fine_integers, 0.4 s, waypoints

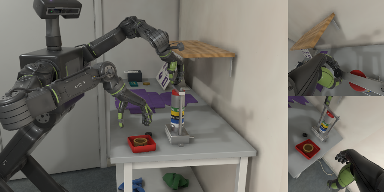R 410 -248 171, 1 1 -100, 86 52 1, 71, tips 15 4 124, 21 90 126, 4 90 125, -12 90 122, -27 90 109. L 539 104 252, 2 3 -100, -53 -84 -4, 26, tips 16 -25 125, 24 -66 125, 6 -66 125, -10 -40 66, -21 -39 60. Base. Camera 598 -1274 558, -14 95 -27, 99 15 0
40969,-24777,17108,15393,27339,128,7097,1501,386,12428,2128,8964,12553,379,9002,12537,-1207,9040,12179,-2733,9041,10878,53942,10404,25172,-29813,8642,-199,2589,1619,-2491,12461,2393,-6561,12526,597,-6600,12503,-981,-4023,6600,-2085,-3869,5966,0,0,0

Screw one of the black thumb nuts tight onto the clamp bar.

41005,-24755,17123,15424,27314,77,7091,1526,406,12448,2125,8984,12552,382,9022,12539,-1211,9077,12180,-2759,9203,10909,53959,10414,25198,-23700,20144,-355,892,1513,-4160,11955,2229,-5578,12288,592,-6041,12215,-976,-4018,6054,-1998,-3923,5554,-16,-18,-7
